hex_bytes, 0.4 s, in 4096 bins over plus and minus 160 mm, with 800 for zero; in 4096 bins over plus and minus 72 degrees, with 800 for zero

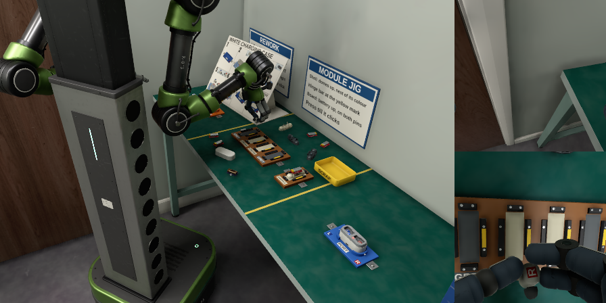R 126 648 1197, 24 97 -8, 55 -20 -81, 6, tips 0 -14 130, 12 5 129, -12 13 130. L -426 603 1466, -12 57 81, 99 0 15, 126, tips 0 75 145, 12 -74 147, -12 -74 147. Base. Camera 1551, 0 55 83, 100 -1 0

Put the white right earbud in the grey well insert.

7E9D5A98D6CA7399FCFFF800800800800800800800800800800800800800800800000800800800800800800800800800800800800
